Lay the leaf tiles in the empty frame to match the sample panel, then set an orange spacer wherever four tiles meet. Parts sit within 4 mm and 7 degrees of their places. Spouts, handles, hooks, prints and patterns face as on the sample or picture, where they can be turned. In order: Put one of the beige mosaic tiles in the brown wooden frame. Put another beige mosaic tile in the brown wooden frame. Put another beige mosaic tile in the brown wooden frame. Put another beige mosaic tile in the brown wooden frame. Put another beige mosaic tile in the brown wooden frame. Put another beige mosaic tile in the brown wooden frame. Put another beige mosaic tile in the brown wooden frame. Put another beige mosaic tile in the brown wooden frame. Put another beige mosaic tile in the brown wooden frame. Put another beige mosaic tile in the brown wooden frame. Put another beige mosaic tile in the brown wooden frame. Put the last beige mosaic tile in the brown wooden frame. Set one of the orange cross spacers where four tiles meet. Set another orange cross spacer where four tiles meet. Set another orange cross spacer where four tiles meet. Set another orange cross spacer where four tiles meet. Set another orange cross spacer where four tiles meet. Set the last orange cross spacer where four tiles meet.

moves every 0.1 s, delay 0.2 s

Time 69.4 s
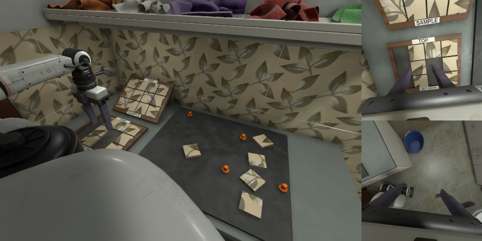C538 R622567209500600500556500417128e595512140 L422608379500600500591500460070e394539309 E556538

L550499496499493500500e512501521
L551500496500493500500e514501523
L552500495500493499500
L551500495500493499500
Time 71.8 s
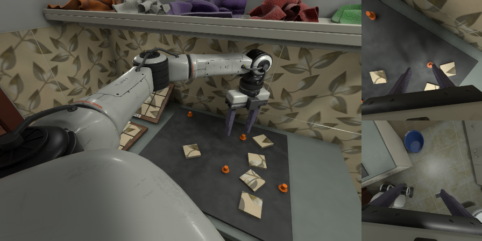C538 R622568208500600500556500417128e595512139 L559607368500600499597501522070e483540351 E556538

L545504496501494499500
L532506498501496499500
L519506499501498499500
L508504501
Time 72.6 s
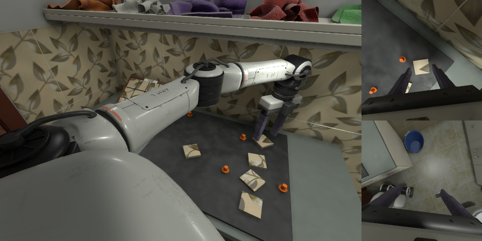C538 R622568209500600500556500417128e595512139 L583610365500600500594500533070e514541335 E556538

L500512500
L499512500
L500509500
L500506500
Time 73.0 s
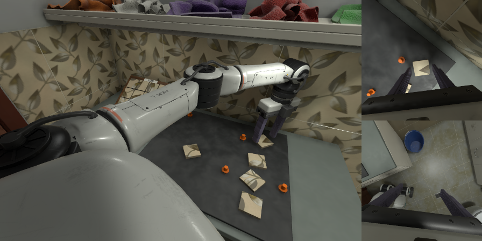C538 R622568208500600500556500417128e595512139 L583613365500600500594500533070e514542335 E556538

L500504500500500500479
hold
L500501500
hold
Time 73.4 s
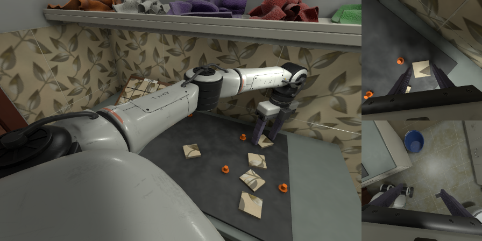C538 R622568208500600500556500417128e595512139 L583615366500600500594500533067e514544335 E556538

hold
L500501500500500500492
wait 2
L500493500
L499485500
L495481500500502500500
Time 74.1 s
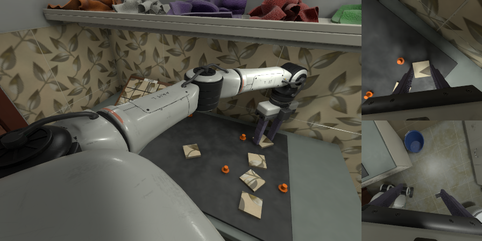C538 R622568208500600500556500417128e595512139 L583615365500600500594500533055e514544335 E556538

L488483499500505500500
L476489499500510500500
L466494499499514500500
L460498499499517500500
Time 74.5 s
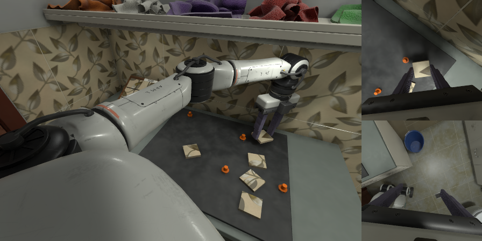C538 R622568209500600500556500417128e594512140 L579608365500600501596500528055e509541339 E556538

L457499498499518501500
L456500498499519501500
L457500498499519500500
L457500498499518500500
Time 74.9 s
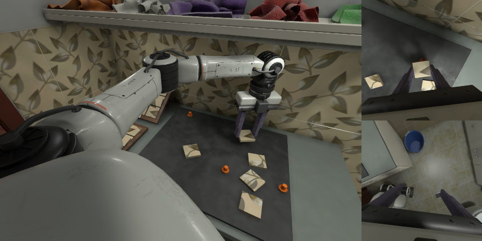C538 R622568208500600500556500417128e595512139 L561607365500600500600500502055e489540349 E556538

L456500499500518501500
L456500499500519501500
L457500498499519501500
L457500498499518501500
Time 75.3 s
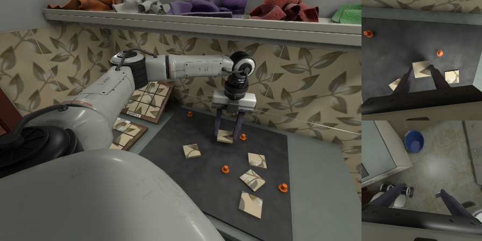C538 R622568208500600500556500417128e595512139 L541607364500600501596500473055e469540353 E556538

L457500499500518501500
L457500499500518500500
L457500498499518500500
L457500498499518501500
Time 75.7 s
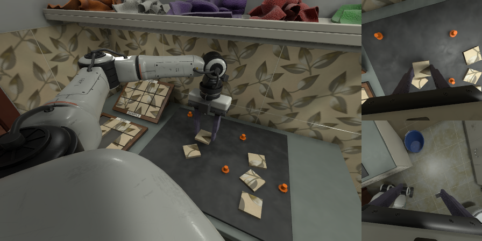C538 R622568208500600500556500417128e595512139 L522607363500600501585500447055e450541352 E556538

L457499499500519501500
L458499499500519501500
L457500498499518501500
L457500498499518500500
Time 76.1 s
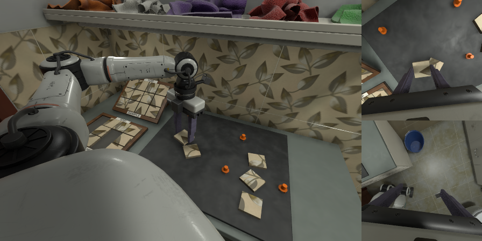C538 R622568208500600500556500417128e595512139 L503607362500600501566500425055e431540346 E556538

L457500499500518500500
Re500500500 L457500499500519501500e468502473
L457500499500519501500e470504472
L457500498500518500500
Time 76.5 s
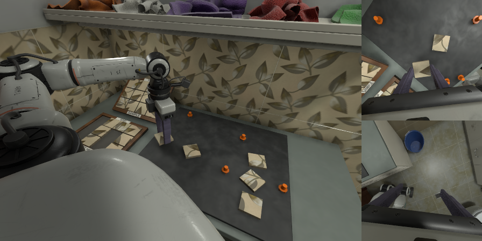C538 R622568208500600500556500417128e595512139 L483607362500600500542500409055e415539336 E556538

L457500498500518500500
L457500498500519501500
L457500499499519501500e479500470
L457499499499519501500e482502470
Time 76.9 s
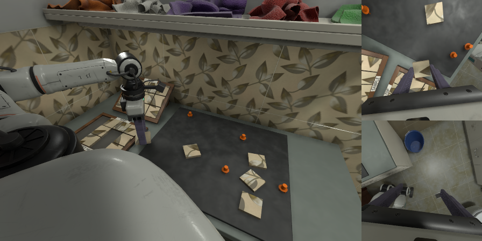C538 R622567208500600500556500417128e595512140 L464607361501600501515500401055e402540322 E556538

L457500499500518501500e484503468
L457501499500518500500
L458502498500519500500
L459504498500518501500
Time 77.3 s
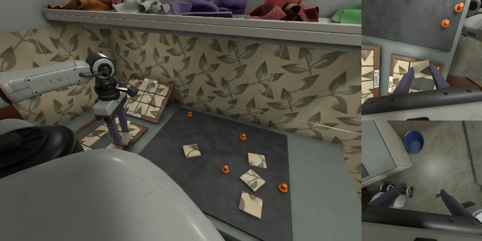C538 R622568209500600500556500417128e595512139 L445607360500600500486500401055e393540307 E556538

L463506499500516501500e493500479
L473507500500512501500e495502485
L484506500500507501500e499503492
L493503500500503500500e499500497
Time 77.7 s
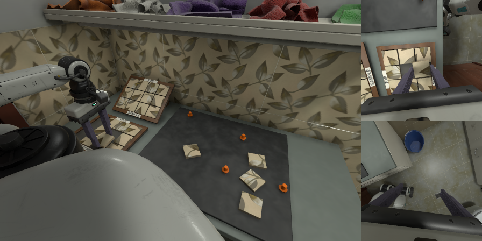C538 R622567208500600500556500417128e595512140 L428609359500600500462500408055e389540296 E556538

L498501500500501500500e500499499
hold
hold
L500505500
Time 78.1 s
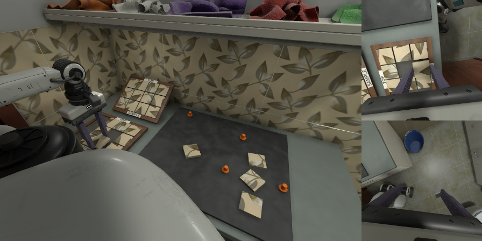C538 R622568208500600500556500417128e595512140 L425611359500600500457500410055e389540293 E556538

L501508500
L501508501
L500507500
L499505500
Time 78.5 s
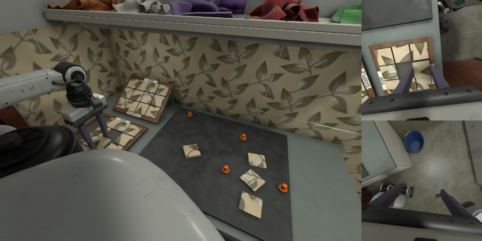C538 R622567208500600500556500417128e595512139 L425613359500600500457500410055e389541294 E556538

L499503499
L500502499
L500501500500500500515
L500501500
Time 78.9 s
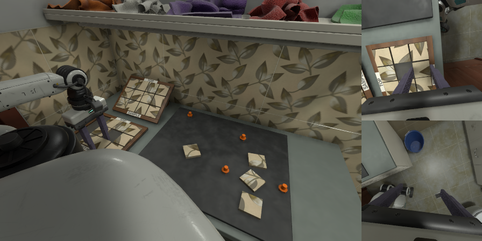C538 R622567208500600500556500417128e595512139 L425615359500600500457500410055e389541294 E556538

hold
hold
hold
hold
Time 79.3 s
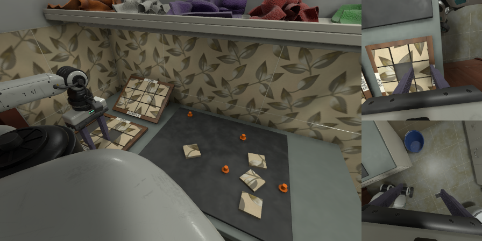C538 R622568208500600500556500417128e595512140 L425616359500600500457500410065e389541294 E556538

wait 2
L500492500
L501484500
L506482498500499500500e500501500
L514484496500497500500e500501503
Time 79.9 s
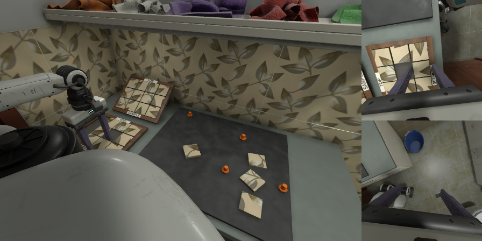C538 R622567208500600500556500417128e595512139 L425614359500600500457500410070e389541293 E556538

L526489493500494500500e502498508
L538494489500491500500e503498514
L545498487500490500500e506500520
L547500487500490500500e508500525
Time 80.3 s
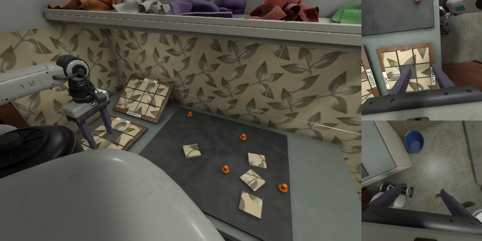C538 R622568208500600500556500417128e595512140 L431607357500600500462500408070e389540295 E556538

L548500487500489499500e511500528
L548500486500489499500e514500532
L548500486499489499500e518501535
L548500487499489499500e522501537
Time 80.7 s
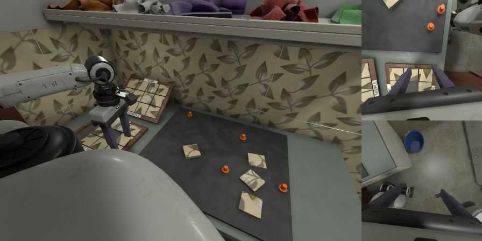C538 R622568208500600500556500417128e595512139 L452607352499600501477500403070e393540306 E556538

L548500487500489499500e526500539
L548500486500489499500e531500539
L548500486500489499500
L548500486500489499500
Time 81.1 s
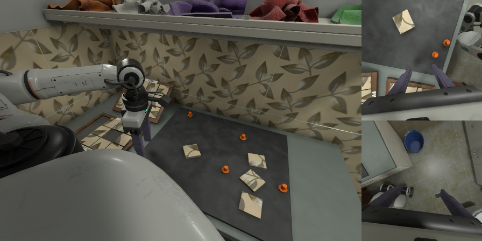C538 R622568209500600500556500417128e595512139 L473607346499600500493500400070e402540323 E556538

L548500486500489499500
L549500487500489499500
L548500487500489500500
L548500486500489500500
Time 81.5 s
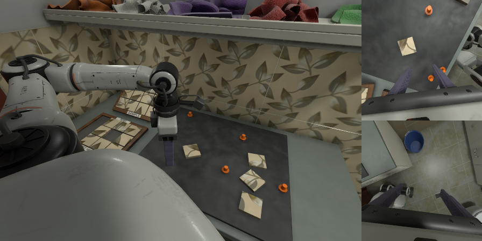C538 R622568208500600500556500417128e595512139 L495607339500600500510500401070e420540340 E556538

L548500486500489499500
L548500487500489499500
Re500500500 L548500487500489499500e552498509
L548500486500490499500e551497505
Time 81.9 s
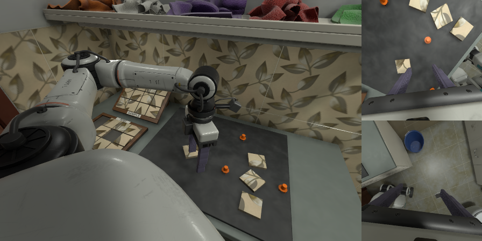C538 R622568209500600500556500417128e595512139 L517607333499600500527500404070e444541351 E556538

L548500486500490499500e550499501
L547501487500489499500e549500497
L545503488500490499500
L541505488500491499500
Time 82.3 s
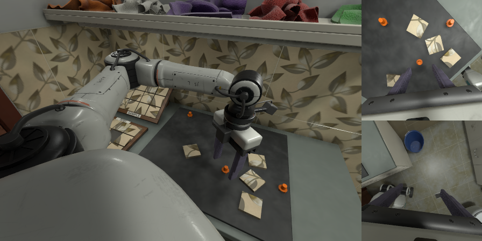C538 R622568209500600500556500417128e595512140 L538607327499600500542500409070e468540353 E556538

L530506491500493499500
L518505495501496499500
L508503498
hold
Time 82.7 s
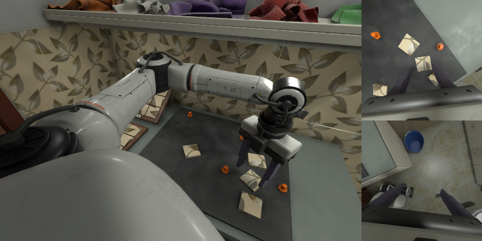C538 R622568209500600500556500417128e594512140 L556609323499600500555500416070e486541350 E556538

hold
hold
hold
L500506500
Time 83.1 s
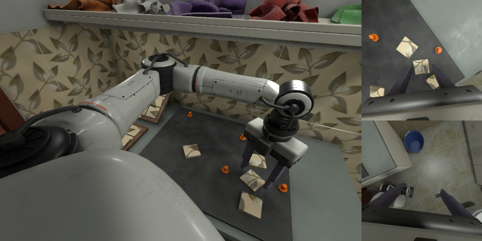C538 R622568209500600500556500417128e595512139 L558610322500600501556501417070e488542350 E556538

L500512501499500500500
L500512501
L500509501
L500506500
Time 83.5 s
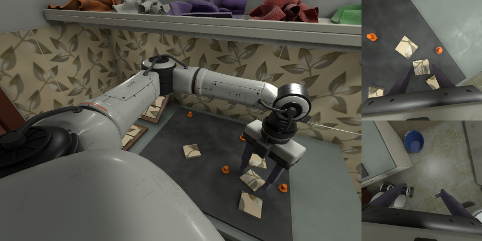C538 R622568209500600500556500417128e595512139 L558612322500600500556500417070e488543350 E556538

L500503500500500500479
L500502500
hold
hold
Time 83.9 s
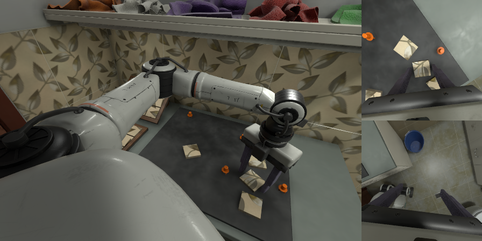C538 R622568208500600500556500417128e595512139 L558615322500600500556500417070e488544350 E556538

hold
hold
hold
L500500500500500500492
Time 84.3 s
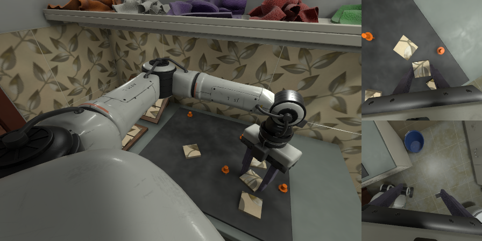C538 R622568208500600500556500417128e595512139 L558616322500600500556500417055e488544350 E556538

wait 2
L500492500
L499485500
L494482502500501500500
L486483504500503500500
L473483509500505500500
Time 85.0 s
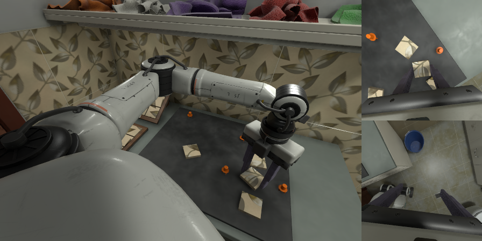C538 R622568209500600500556500417128e595512139 L557611322500600500556500417055e487543350 E556538

L460486513500507501500
L454492515500508501500
L451497515500509501500
L450500515500509500500
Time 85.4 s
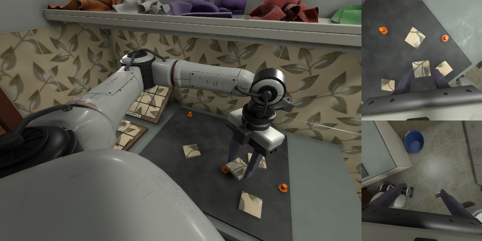C538 R622568208500600500556500417128e595512139 L544605327500600500548500412055e476540353 E556538

L450500516500509500500
L450500516500509501500
L450500515500509502500
L450500516500510501500
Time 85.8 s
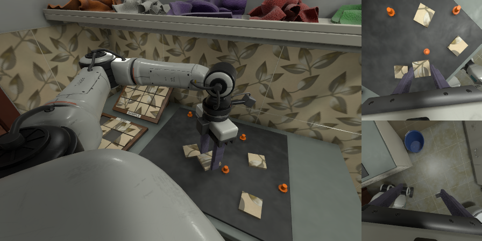C538 R622568208500600500556500417128e595512139 L521604334501600500535500406055e451540352 E556538

L451500516500510501500
L451500516500509501500
L450500516500509501500e453500469
L450500515500509501500e456502466
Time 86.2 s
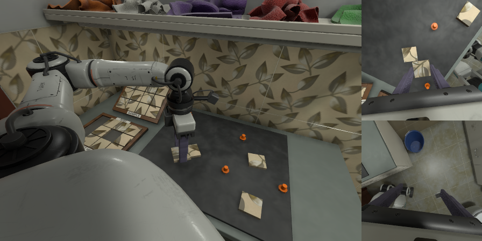C538 R622568208500600500556500417128e595512139 L499605341500600500521500402055e426540344 E556538

L450500515500509501500e461502464
L450500516500509501500e466501463
L450500516500509500500e471501463
L451499516500510500500e476502463
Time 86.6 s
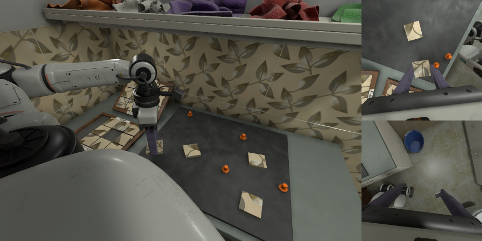C538 R622567208500600500556500417128e595512140 L476604347500600500507500400055e407540328 E556538

L451499516500510501500e480501467
L450500516500509501500e485501470
L450500516500509501500e486501471
L450500516501510501500e491500477
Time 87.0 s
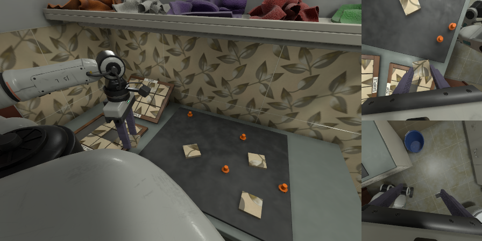C538 R622567209500600500556500417128e595512140 L454604354500600499493499400055e395541311 E556538

L450500516501510501500e493501480
L451500516500509501500
L451500516500509501500
L450501516500510501500
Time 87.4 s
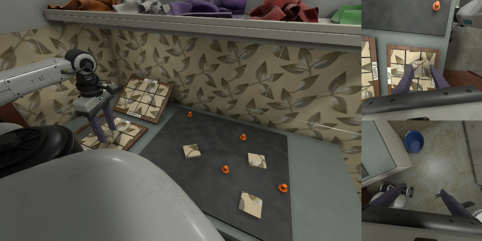C538 R622568209500600500556500417128e595512139 L432605361500600500478500402055e390542300 E556538

L451502516501510500500e499501496
L453507515501509500500e500503500
L457511513500508501500e501503503
L469513510500506501500e501502503
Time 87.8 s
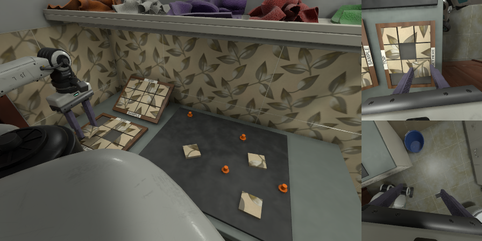C538 R622568208500600500556500417128e595512139 L410606368501600500465500406055e389541296 E556538

L482512507501504501500e501504503
L492507504
hold
hold
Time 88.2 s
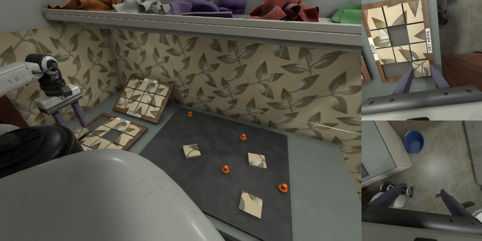C538 R622568209500600500556500417128e595512139 L397611372500600500457500410055e390542297 E556538

hold
L501504500
L502508500
L502508501
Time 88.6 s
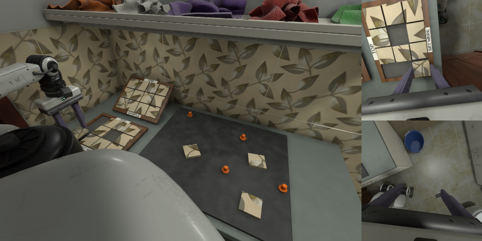C538 R622568209500600500556500417128e595512139 L397611372500600500457500410055e390543297 E556538

L501507500
L499505500
L498503499
L499502499
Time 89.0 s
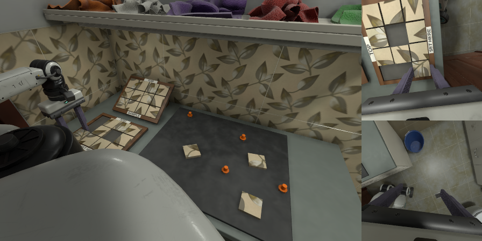C538 R622568208500600500556500417128e595512139 L398615372500600500457500410055e390543298 E556538

L500501500500500500515
hold
L500500500
hold
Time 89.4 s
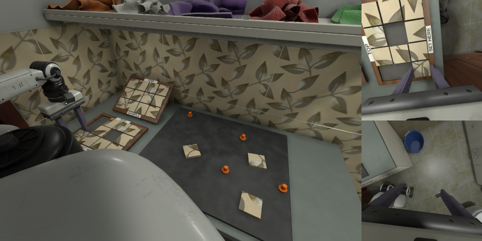C538 R622568208500600500556500417128e595512139 L397616372500600500457500410055e390544297 E556538

hold
hold
L500492500
L501485500
L507483498
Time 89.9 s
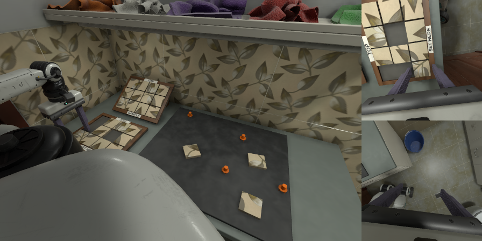C538 R622568208500600500556500417128e595512139 L397616372500600500457500410070e390544297 E556538

L515484497
L529488495500499500500e500500500
L542493492500498500500e501503503
L549497491500498500500
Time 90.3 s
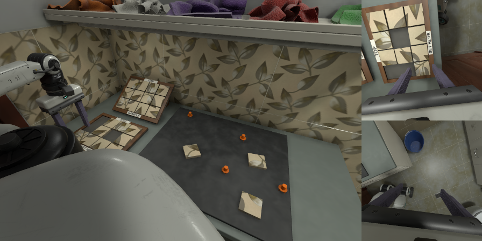C538 R622568209500600500556500417128e595512139 L401609371500600500457500410070e390541297 E556538

L552500490500498500500
L553501490499498499500
L553500490499498499500e507501519
L553500490500498499500e508503520
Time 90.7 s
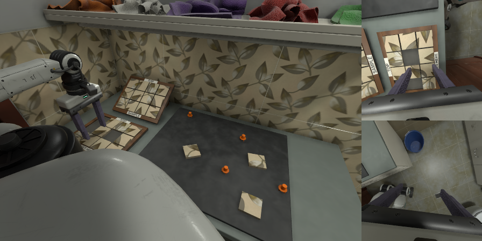C538 R622568209500600500556500417128e595512139 L422607368499600501460500408070e390541299 E556538

L553500490500498499500e510502523
L553500490e514502528
L553500490500498499500
L553500491500498499500
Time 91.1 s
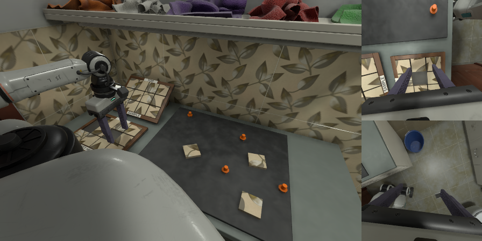C538 R622568209500600500556500417128e595512140 L445607363499600500463500407070e394541309 E556538

L553500490499498500500
L553500490500498500500
L553500490500498499500
L553500490500498499500
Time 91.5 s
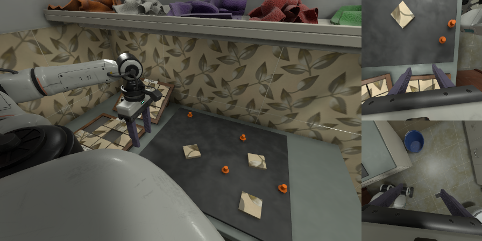C538 R622568209500600500556500417128e595512139 L469607359499600500466499406070e403541324 E556538

L553500491500498499500
L553500491500498499500
L553500490500498499500
L553500490500498499500
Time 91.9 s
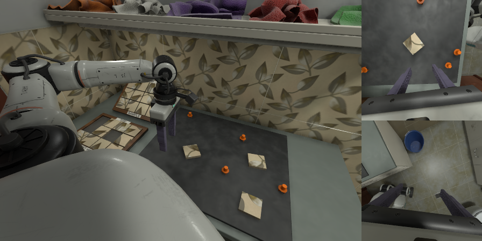C538 R622568208500600500556500417128e595512139 L493607355499600500468500405070e420540340 E556538

L553500490500498499500
L552500490
Re499500500 L552500490500498499500e551497510
L553500490
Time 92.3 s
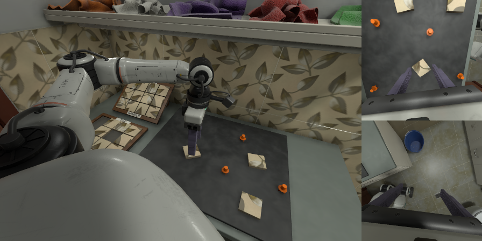C538 R622568208500600500556500417128e595512139 L517607350499600500472500404070e442540350 E556538

L553499491500498499500
L553500490
L552501490501498499500
L550503491
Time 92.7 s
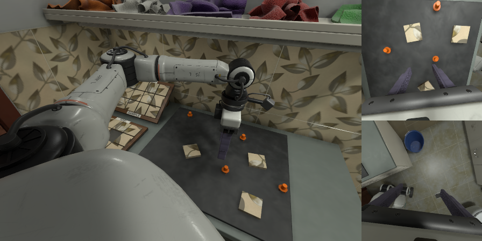C538 R622567209500600500556500417128e594511140 L540607346499600499474499403070e466539353 E556538

L546505492500499499500
L533506495500499499500
L519505497
L508503499
